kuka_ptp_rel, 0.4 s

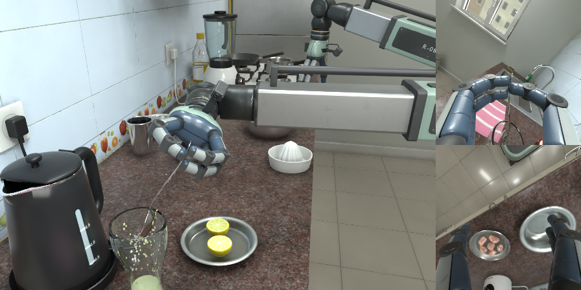R joints 27 106 99 0 -103 -90, 506 -402 1075, 4 -2 -100, 45 89 0, 126, tips 0 -75 146, 12 74 147, -12 74 147. L joints 5 90 238 -89 -96 -149, 660 463 1177, -19 98 -3, 84 18 51, 0, tips 0 8 129, 12 -4 130, -12 -5 130. Torso joints 669. Camera 507 864 1382, 24 -89 -40, -97 -25 -2

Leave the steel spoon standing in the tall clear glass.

L: PTP_REL {A1 0.05, A2 -2.60, A3 9.0, A4 -1.79, A5 4.50, A6 -8.19}
